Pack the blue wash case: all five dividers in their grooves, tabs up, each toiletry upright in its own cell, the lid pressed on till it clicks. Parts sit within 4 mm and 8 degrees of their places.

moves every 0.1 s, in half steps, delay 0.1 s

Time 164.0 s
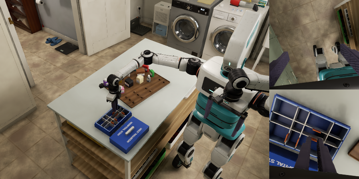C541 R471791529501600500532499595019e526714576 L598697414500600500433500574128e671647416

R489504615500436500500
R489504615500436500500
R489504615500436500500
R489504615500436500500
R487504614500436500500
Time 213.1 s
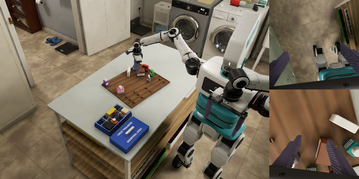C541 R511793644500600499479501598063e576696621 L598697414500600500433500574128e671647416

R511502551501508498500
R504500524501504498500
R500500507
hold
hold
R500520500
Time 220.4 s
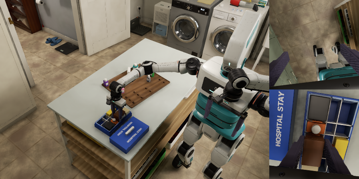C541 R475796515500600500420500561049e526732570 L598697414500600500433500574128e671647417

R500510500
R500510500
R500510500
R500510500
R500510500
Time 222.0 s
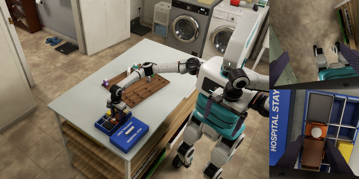C541 R475803515500600500420500561057e527734569 L598697414500600500433500574128e671647417

R505444531500506500500
R507444558500514500531
R512466589499518502500
R516490610497522501500
R518500618497524501500
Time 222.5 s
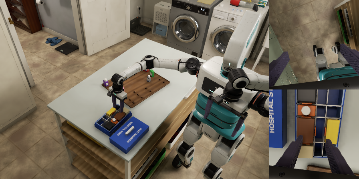C541 R477791531498600500428499569057e530728581 L598697413500600500433500574128e671647417

R516502617497524501500
R516502617500524500500
R516502617500524500500
R516502617499524502500
R517502620499524502500
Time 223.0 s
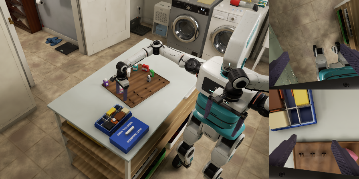C541 R481792563497600499446499584088e544711603 L598697414500600500433500574128e671647416

R517502620499524502500
R515500619499524502500e544456524
R515500619499524502500
R516502617499524502500
R517502620501524503500
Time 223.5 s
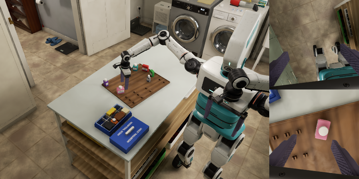C541 R485792597494600498467500594088e556696611 L598697414500600500433500574128e671647416

R515502619501524503500
R515502619501524503500
R517502620501524503500
R517502620501524503500
R516502617501524503500
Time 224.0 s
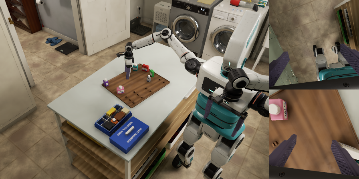C541 R490793630491600499490500599088e562693614 L598697414500600500433500574128e671647416

R514502609501522503500
R512502596502518501500
R509502573502514501500
R506502548502510501500
R503500525
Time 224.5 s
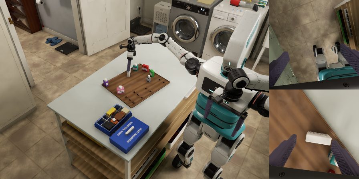C541 R493793655489599500507501600088e559701614 L598697414500600500433500574128e671647416

hold
hold
hold
R500512500500502500500
R500526500
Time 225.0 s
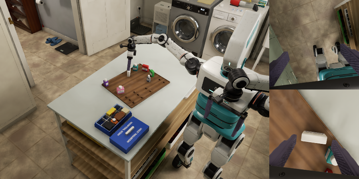C541 R493793657489599501508500600088e557703613 L598697414500600500433500574128e671647416

R497534501
R499536502
R500534500
R500526500
R500514500
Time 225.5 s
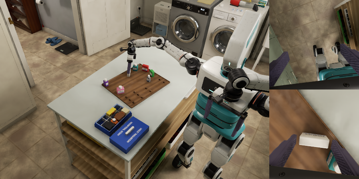C541 R493802657489599501509500600088e554708612 L598697414500600500433500574128e671647416

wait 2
R500500500500500500460
R500500500500500500460
R500500500500500500460
R500500500
R500500500500500500460
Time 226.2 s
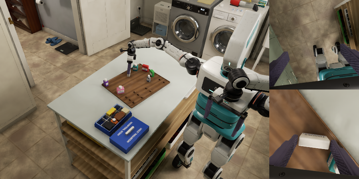C541 R493803657489599501509500600073e554709611 L598697414500600500433500574128e671647416

R500500500500500500490
R500500500500500500490
R500500500500500500490
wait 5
R499482497
R499458495e524478514
R500432484500502500500e535458519
R496418465500506500500
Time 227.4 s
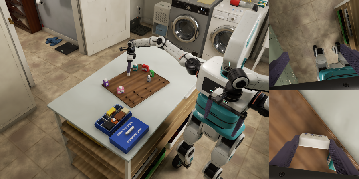C541 R493799657490599501509500600072e556706613 L597697414500600500433500574128e671647417

R490426435500508500500
R481444407498510499500
R477468391498512499500
R480488383497514501500
R481498381497516501500
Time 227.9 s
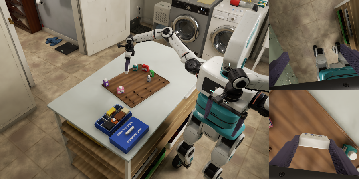C541 R490782637490599503517499598072e564690614 L598697414500600500433500574128e671647417

R480498383497516501500
R478500382497514501500e480494486
R478498382498514499500e475506487
R480498383498516499500
R480498383499516502500
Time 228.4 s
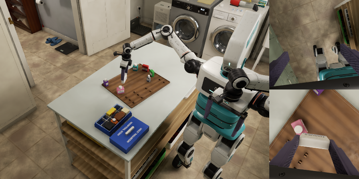C541 R484781604490599504531499595072e559686610 L598697414500600500433500574128e671647417

R480500383499514502500
R480498383498514499500
R480498385498514499500
R480498390499512502500
R482498403499512502500
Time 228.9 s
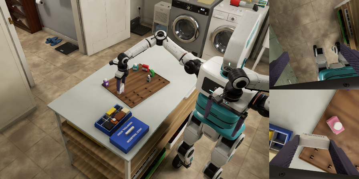C541 R479781572491599505544499590072e548696605 L598697414500600500433500574128e671647417

R482498417497512501500e458664458
R482500421497512501500e459632436
R480496402500512500500e452592410
R479498387502512501500e450562397
R480504390501512503500e458534407
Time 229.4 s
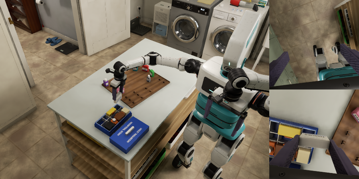C541 R474781547492600505555500584072e535731590 L598697414500600500433500574128e671647417

R483518408501510503500e470514426
R489530444499506502500
R495534478
R500524496
R500510500
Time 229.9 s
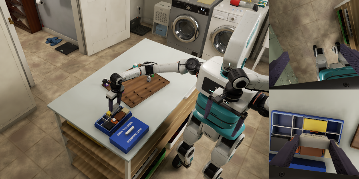C541 R471786526492599507561500579072e529737573 L598697413500600500433500574128e671647417

hold
hold
hold
R500504500
R499508502
R499510502
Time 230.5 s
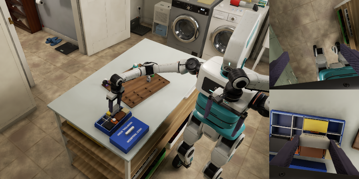C541 R471788526492599506561500580072e529737573 L598697414500600500433500574128e671647417

R500510500
R500510500
R500512500
R500512500
R500512500
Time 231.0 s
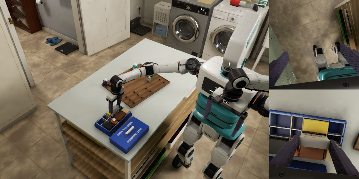C541 R470791527492599506561500580072e529738573 L598697414500600500433500574128e671647417

R500510500
R500510500
R500510500
R500510500
R500512500
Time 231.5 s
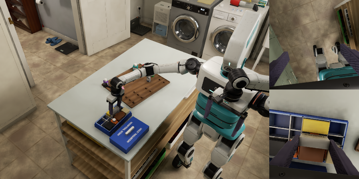C541 R470794527492599506561500580072e530739573 L598697414500600500433500574128e671647417

R500512500
R500510500
R500510500
R502510501
R500510500
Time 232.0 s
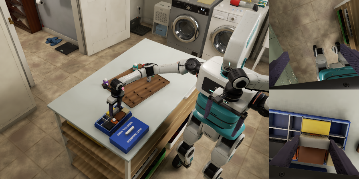C541 R470797527492599506561500580072e530740573 L598697414500600500433500574128e671647417

R500510500
R500512500
R500512500
R500510500
R500510500
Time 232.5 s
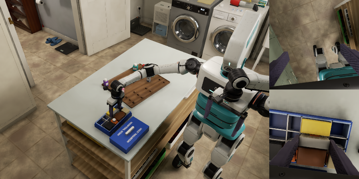C541 R470800527492599506561500580072e531741573 L598697414500600500433500574128e671647417

R500510500
R500510500
R500510500500500500510
R500508500500500500508
hold
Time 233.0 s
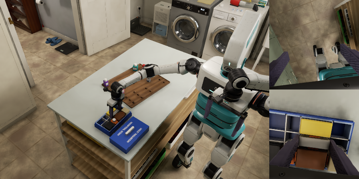C541 R470803527492599506561500580072e531742573 L598697414500600500433500574128e671647417

hold
hold
hold
R500480500
R502456501
